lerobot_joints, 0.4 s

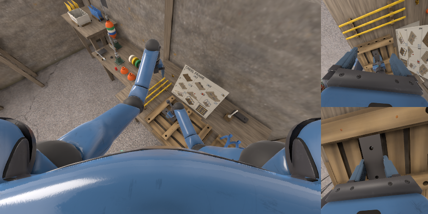R joints -15 4 78 8 -69 148, 477 -80 65, 18 19 -97, 71 -71 -1, 50. L joints -18 43 73 0 -114 -146, 637 37 367, 3 -2 -100, 27 -96 2, 94. Torso joints 818. Base. Head 0 63. Camera 95 0 964, 45 0 -89, 0 -100 0
{"right_j1.pos": -14.8, "right_j2.pos": 3.5, "right_j3.pos": 78.3, "right_j4.pos": 8.2, "right_j5.pos": -69.1, "right_j6.pos": 147.9, "right_grip.pos": 53, "left_j1.pos": -17.7, "left_j2.pos": 43.3, "left_j3.pos": 72.9, "left_j4.pos": 0.4, "left_j5.pos": -114.3, "left_j6.pos": -146.5, "left_grip.pos": 100, "t1.pos": 818.4, "forward.pos": 0.0, "left.pos": 0.0, "turn_left.pos": 0.0, "pan.pos": 0.1, "tilt.pos": 63.0}

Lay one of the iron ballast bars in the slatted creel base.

{"right_j1.pos": -14.9, "right_j2.pos": 3.9, "right_j3.pos": 75.4, "right_j4.pos": 8.4, "right_j5.pos": -66.3, "right_j6.pos": 147.5, "right_grip.pos": 42, "left_j1.pos": -17.7, "left_j2.pos": 43.1, "left_j3.pos": 73.5, "left_j4.pos": 0.4, "left_j5.pos": -114.5, "left_j6.pos": -146.4, "left_grip.pos": 100, "t1.pos": 818.8, "forward.pos": 0.0, "left.pos": -0.2, "turn_left.pos": 0.0, "pan.pos": 0.0, "tilt.pos": 63.0}
